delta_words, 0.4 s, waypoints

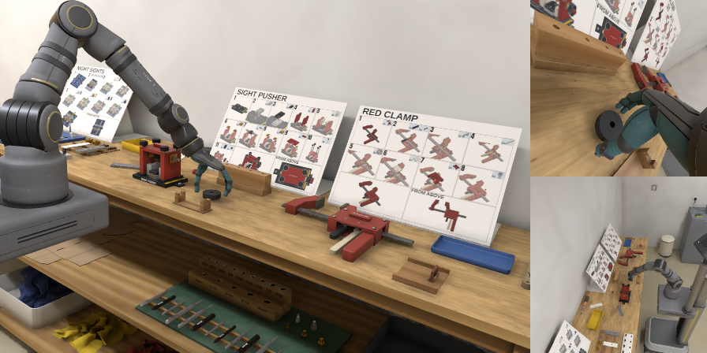R -117 396 1170, 0 100 0, 100 0 -8, 67, tips 13 -1 104, 20 79 105, 5 79 105. Base. Camera 422, 2 28 96, 100 -7 0

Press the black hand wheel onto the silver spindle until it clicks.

R left 1 down 7 tipaway 0 close 5t500504500i500496500m500497500
